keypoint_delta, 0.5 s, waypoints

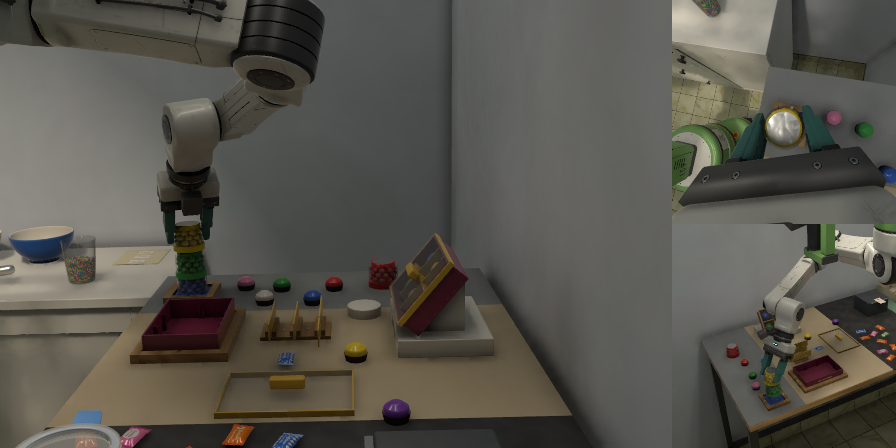R -267 288 1234, -17 86 48, 94 0 34, 51. Base. Camera 403, -1 22 97, 100 3 0

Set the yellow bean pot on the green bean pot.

R487505496536499525525500489 B500500500
